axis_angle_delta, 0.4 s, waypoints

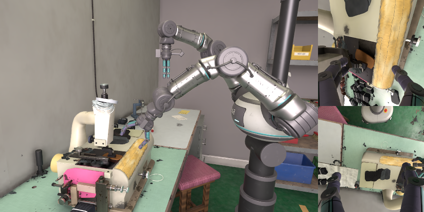R 376 -107 393, 0 0 -100, 0 100 0, 83, tips 0 -50 96, 8 49 97, -8 49 97. L 490 90 198, 56 -13 -82, -80 18 -58, 62, tips 0 36 97, 8 -37 97, -8 -37 97. Camera 425 767 466, -3 -97 -22, -100 2 2

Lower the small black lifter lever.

right position: 0.0 0.0 0.0
left position: 1.1 -0.3 -2.6; rotation: 0.65 0.69 -0.31 0.1; gripper: 6.0; thumb: 0.0 0.0 0.0; index: 0.0 0.3 0.0; middle: 0.0 0.2 0.0
